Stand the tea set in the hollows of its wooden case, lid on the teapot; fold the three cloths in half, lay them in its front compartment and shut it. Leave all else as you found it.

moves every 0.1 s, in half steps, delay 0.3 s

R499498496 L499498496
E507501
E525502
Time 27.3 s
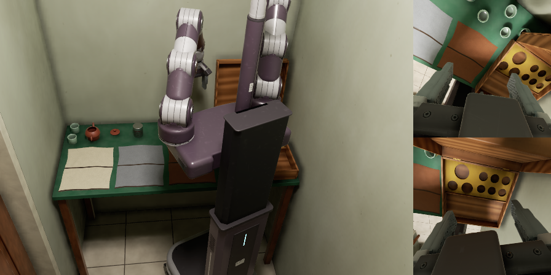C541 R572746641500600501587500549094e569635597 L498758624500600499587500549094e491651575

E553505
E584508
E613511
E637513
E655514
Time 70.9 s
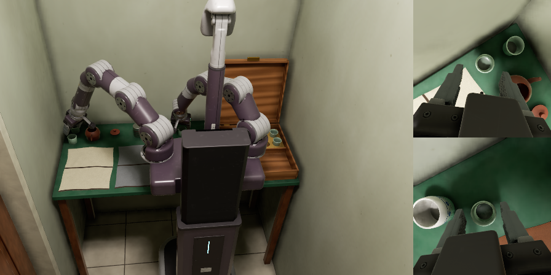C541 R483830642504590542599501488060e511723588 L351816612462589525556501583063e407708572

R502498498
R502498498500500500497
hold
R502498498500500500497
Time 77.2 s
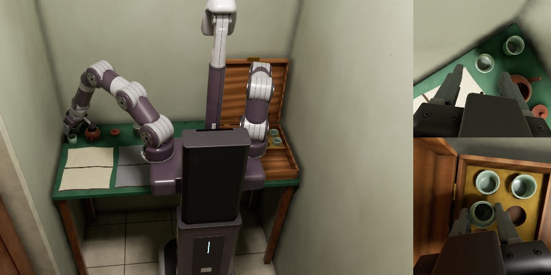C541 R591823641538590520543501410042e565712594 L351816612462589525556501583063e407708572

R502510500
R502510498
R500508498
R500508498
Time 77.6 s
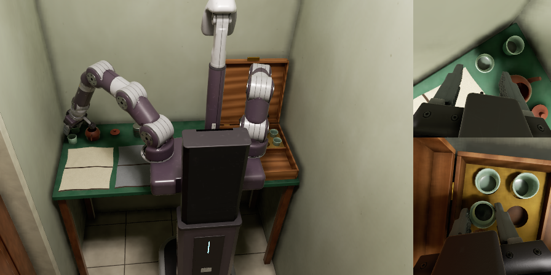C541 R591825641538590520543501410042e564714594 L351816612462589525556501583063e407708572

R500510498
R502510498
R502510498
R502508498
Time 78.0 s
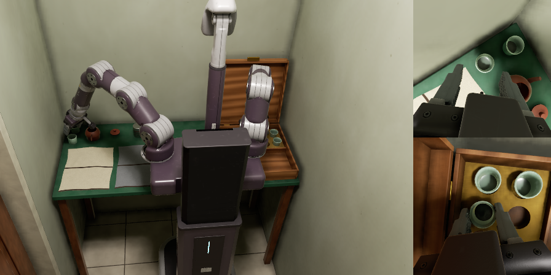C541 R591827641538590520543501410042e564716595 L351816612462589525556501583063e407708572

R500508498
R500506498
R502498498
hold
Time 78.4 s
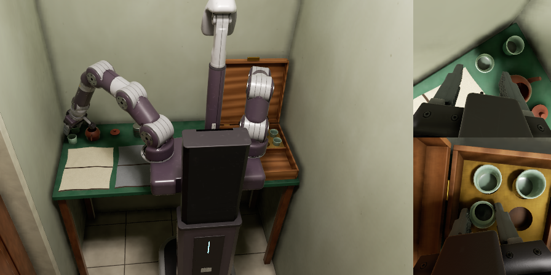C541 R591830641538590520543501410042e565718595 L351816612462589525556501583063e407708572

hold
R500500498
hold
hold
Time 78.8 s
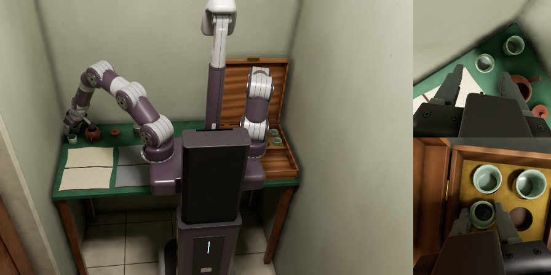C541 R591830641538590520543501410042e565718595 L351816612462589525556501583063e407709572

R500498498500500500509 L500500500
hold
R500490498 L500504502500498500500
R500478498 L497508504502498500497
R500456498 L495510505502498500500
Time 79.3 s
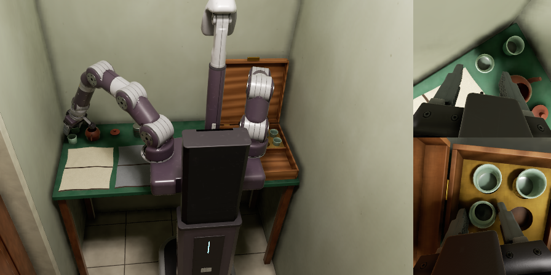C541 R591830641538590520543501410051e565718595 L351816612462589525556501583063e407709572

R501440496 L493512505
R502428486498496502500 L493510507500496500500
R504428470495492505500 L493512507
R509438451491484507500 L493510507502496502500
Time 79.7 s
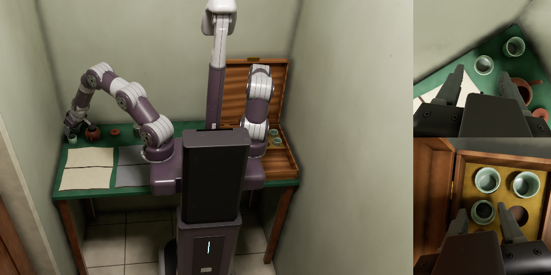C541 R591824641538590520543502410051e564714594 L350818613462589525555500584060e407711573

R513456433488478511500 L495512505
R517466424486474512500 L495512505502498500500
R517472420486472512500 L495514505502498500497
R517472420486472512500 L495516505502496500500
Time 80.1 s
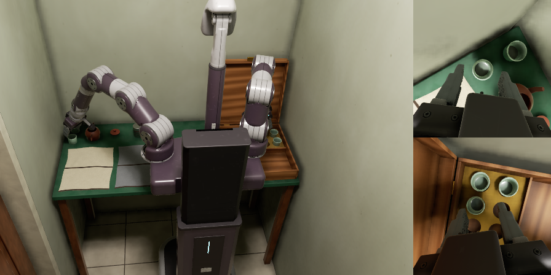C541 R591811635535592520549500413051e565700587 L349821615461589524553500585060e406715574

R517472420484474512500 L497514504500498500497
R517472420484474512500 L500514502500498500500
R517474422486474510500 L500514502
R515480435489478509500 L500512502
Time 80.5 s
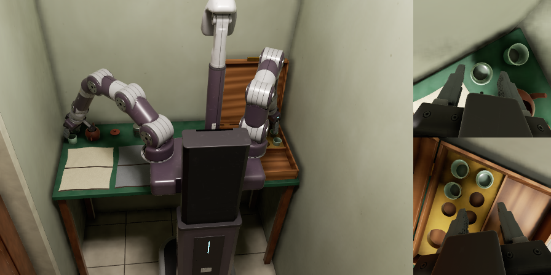C541 R595804618522596517567498426051e571688580 L347825616460589524551499586057e406719575

R511486451491484507500 L500508500
R508488459491488505500 L500506498
R508488461493488505500 L500506498
R510486457493488507500 L500506498
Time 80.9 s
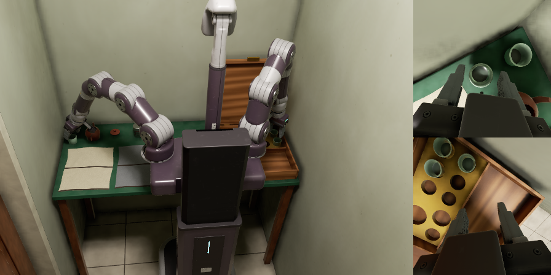C541 R597799605514598512578497437051e578677578 L347828617460589524550499587057e405723575

R511484453491486507500e510486471 L500506498
R511480451491484507500e496490453 L500508500
R504478444492480511500e490490444 L503514496
R508470443492478511500e493484449 L500506498
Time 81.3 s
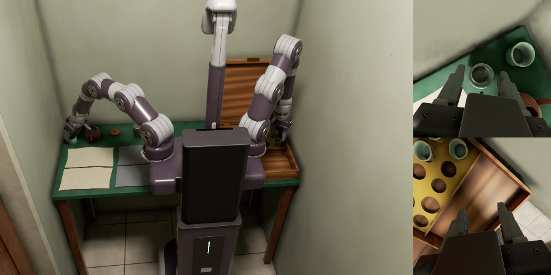C541 R599796595508599508584497446051e583673577 L347830617460589524550499587057e405725575

R511480447491482509500e497490463 L500510498
R509486461493486505500 L500506500
R507492477495492503500 L502502500
R504496488
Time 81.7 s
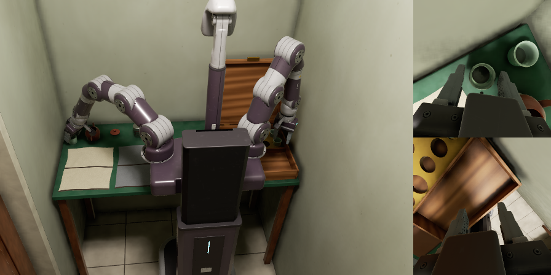C541 R601792584502600503591499458051e583670567 L347833616460589524550499587057e405727575

hold
hold
hold
hold
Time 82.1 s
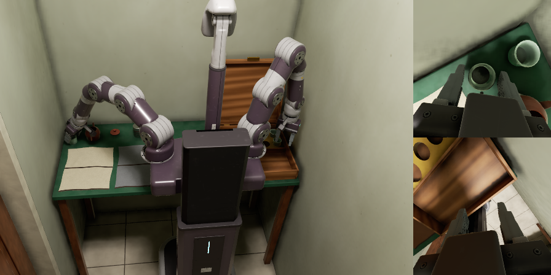C541 R602791580499600500592501462051e582669563 L347833617460589524550499587057e405728576

L500498498500500500497
hold
L500498498500500500497
hold
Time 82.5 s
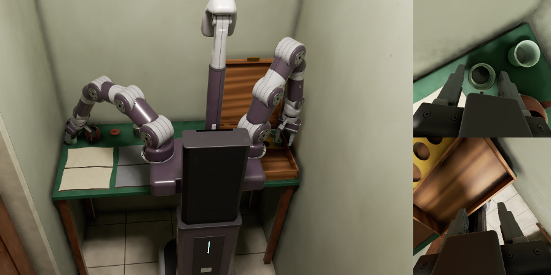C541 R602791580500600500592500462051e582669563 L347833617460589524550499587054e405728576

L502498498500500500497
hold
L500498500500502500497
hold
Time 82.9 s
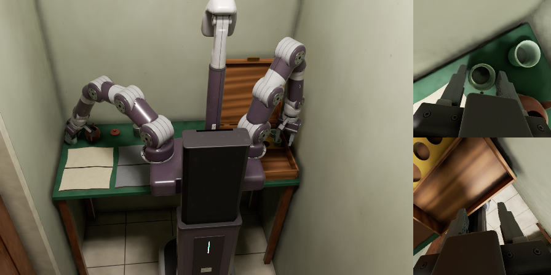C541 R602791580500600500592500462051e582669563 L347834617460589524550500587048e405728576

L500498498500500500497
hold
L502498498502500500497
hold
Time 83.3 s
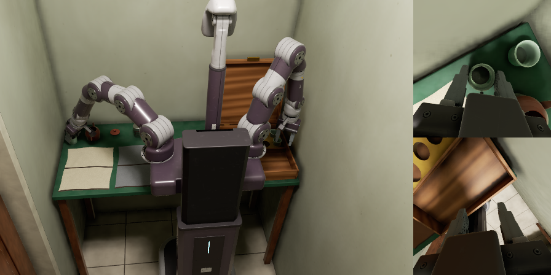C541 R602791580500600500592500462051e582669563 L347834617460589524551500586044e405728576

hold
hold
hold
hold
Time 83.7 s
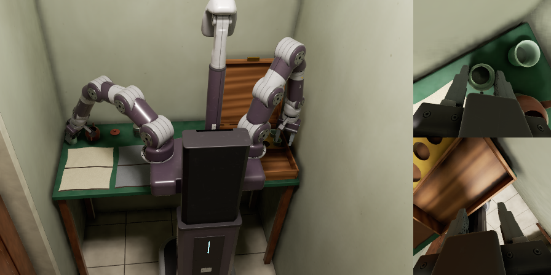C541 R602791580500600500592500462051e582669563 L347834617460589524551499586044e405728576

hold
hold
L502496498
hold
L502496498
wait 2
L503486496
L507474495
L511450491
L516430490
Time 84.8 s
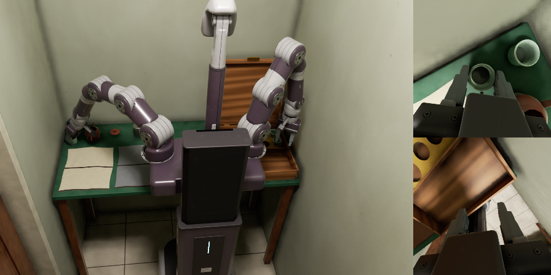C541 R602791580500600500592500462051e582669563 L347833617460589524551499586044e405728575

L522412489
L536408489
L561428494498512500500
L589456500498522500500
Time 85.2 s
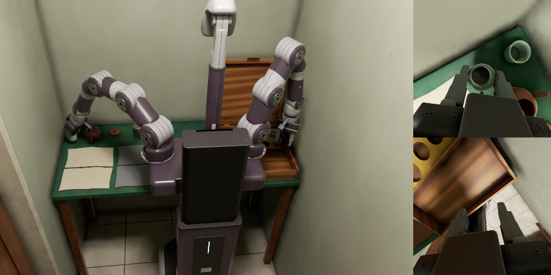C541 R602791580500600500592500462051e582669563 L349824615460588524551499586044e407719574

L604480506500528500500
L610494509500530500500
L612500510500530500500
L614500510500530500500
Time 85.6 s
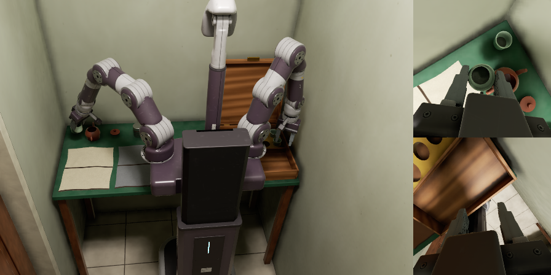C541 R602791580500600500592500462051e582669563 L358811614461588526555499583044e415704571

L614498508500530500500
L614500508500530498500
L612500510498530498500
L612500510498530498500
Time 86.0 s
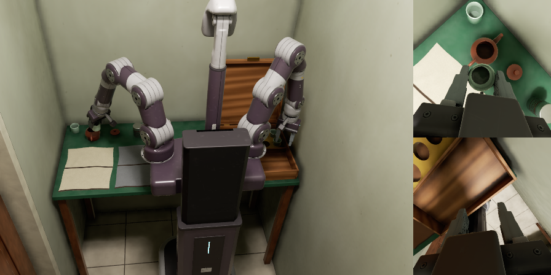C541 R602791580500600500592500462051e582669563 L380809616467588534571500571044e429701567

L612500510500530500500
L614500508500530500500
Re500500500 L614498508500530498500e551500479
L612498508500530498500e547496484
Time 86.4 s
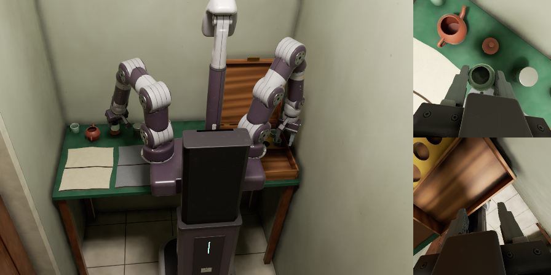C541 R602791580500600500592500462051e582669563 L405808618475588540585500552044e441699564

L612500508500530498500
L610500509500530498500
L610500509500530500500
L612500506500530500500
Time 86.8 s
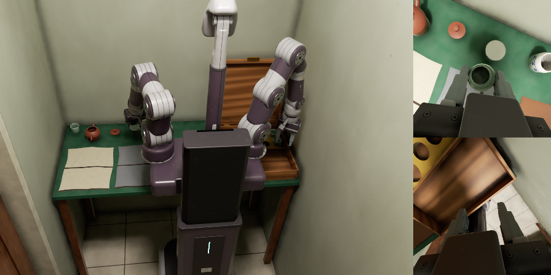C541 R602791580500600500592500462051e582669563 L426808620482588544593501536044e453699558

Re502500500 L612492510502530500500e533476527
Re502500500 L611488512504530501500e537468541
Re500500500 L613502502500528500500e541474552
Re498500500 L617500504500530498500e547484541
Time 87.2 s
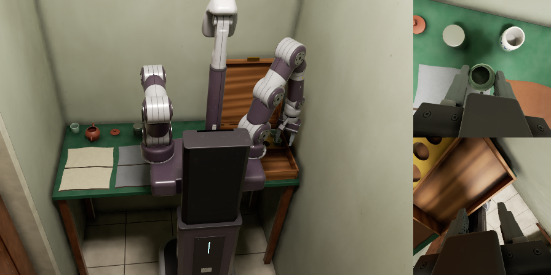C541 R602791580500600500592500462051e582669563 L451809621494589545599500513044e460699557

L617500502500530498500
L615500502500530498500
L613498502500530498500
L613498500500530498500
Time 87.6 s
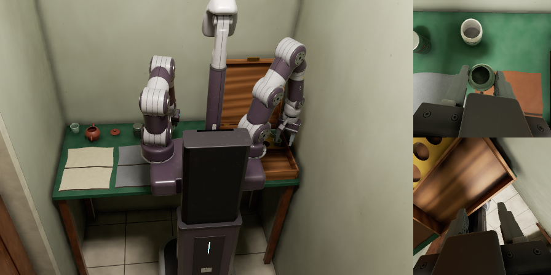C541 R602791580500600500592500462051e582669563 L474808622503588547600501492044e468694566

L613498500500530498500
L613498498500532498500
L613498498500532498500
L613498498498530498500
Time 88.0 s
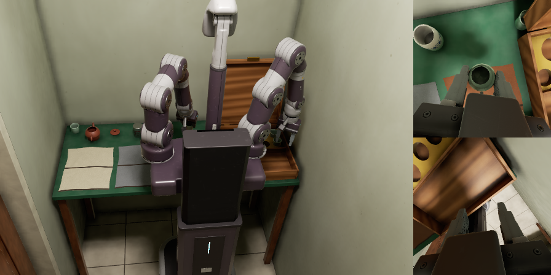C541 R602791580500600500592500462051e582669563 L497808622512588545596501472044e479694568

L613498498498530498500
L613496498500530498500
L614496496500530498500
L614498496500530498500
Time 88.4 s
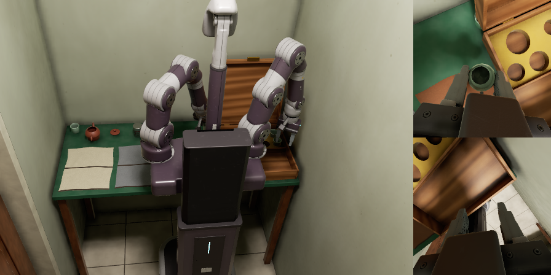C541 R602791580500600500592500462051e582669563 L520808622522588541588501453044e489696570

L614498496500530500500
L614496496500530500500
L614496496500530498500e548534503
L614496496500530498500
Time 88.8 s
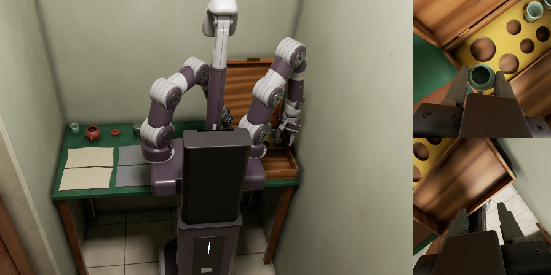C541 R602791580500600500592500462051e582669563 L540808622529589536578500437044e499700572

L612498495500530498500
L609500497500528498500
L603516500500526498500
L594534503500522498500
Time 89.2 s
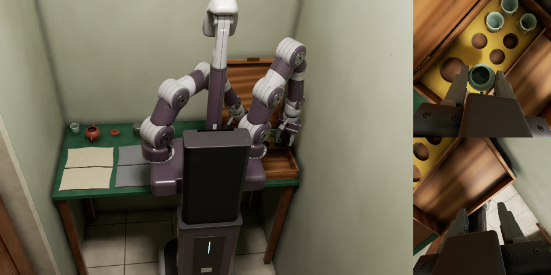C541 R602791580500600500592500462051e582669563 L566809621537589528561500421044e509706573

L570552508500514498500
L545560510
L525550508
L514530504
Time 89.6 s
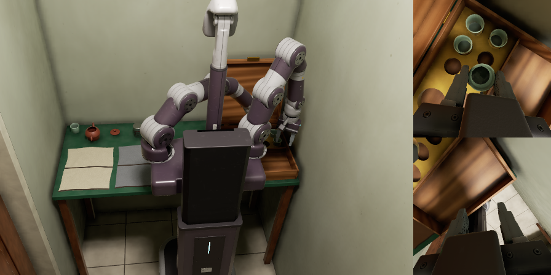C541 R602791580500600500592500462051e582669563 L587813621541589521546500411044e519718575

L504512503
L500504500
hold
hold
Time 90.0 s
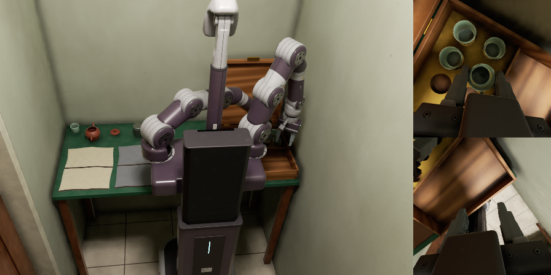C541 R602791580499600500592500462051e582669563 L594823623542589520544499410044e524731577

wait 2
L496498499
L494496499
hold
L498498498
